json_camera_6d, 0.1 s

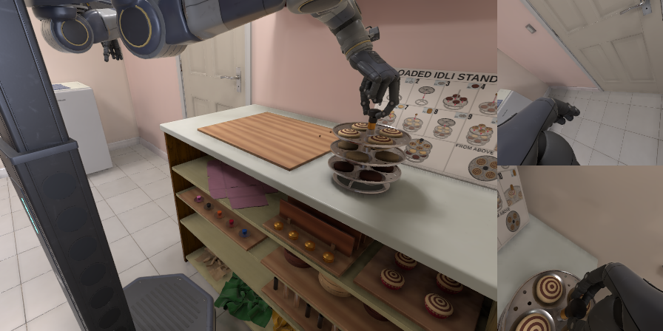R 304 -131 621, 1 90 44, 59 35 -73, 20, tips 15 29 124, 24 64 125, 6 64 124, -10 43 56, -22 42 51. L -579 -461 1097, 1 90 44, -1 44 -90, 96, tips 15 12 123, 21 -106 124, 4 -106 125, -13 -107 122, -28 -104 102. Base. Camera 1230, -1 -90 -44
{"right": {"position": [0.304, -0.131, 0.621], "rotation": [0.809, -0.266, 0.524, 0.587, 0.347, -0.731], "gripper": 0.020, "thumb": [0.015, 0.029, 0.124], "index": [0.024, 0.064, 0.125], "middle": [0.006, 0.064, 0.124], "ring": [-0.010, 0.043, 0.056], "little": [-0.022, 0.042, 0.051]}, "left": {"position": [-0.579, -0.461, 1.097], "rotation": [1.000, -0.003, -0.011, -0.008, 0.441, -0.898], "gripper": 0.096, "thumb": [0.015, 0.012, 0.123], "index": [0.021, -0.106, 0.124], "middle": [0.004, -0.106, 0.125], "ring": [-0.013, -0.107, 0.122], "little": [-0.028, -0.104, 0.102]}, "base": [0.000, 0.000, 0.000]}

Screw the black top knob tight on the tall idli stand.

{"right": {"position": [0.305, -0.127, 0.623], "rotation": [0.776, -0.280, 0.565, 0.631, 0.335, -0.700], "gripper": 0.007, "thumb": [0.015, 0.033, 0.123], "index": [0.024, 0.063, 0.124], "middle": [0.006, 0.063, 0.124], "ring": [-0.010, 0.042, 0.056], "little": [-0.021, 0.041, 0.051]}, "left": {"position": [-0.578, -0.461, 1.097], "rotation": [1.000, -0.003, -0.011, -0.008, 0.440, -0.898], "gripper": 0.096, "thumb": [0.015, 0.012, 0.123], "index": [0.021, -0.106, 0.124], "middle": [0.004, -0.106, 0.125], "ring": [-0.013, -0.107, 0.122], "little": [-0.028, -0.104, 0.102]}, "base": [0.000, 0.000, 0.000]}
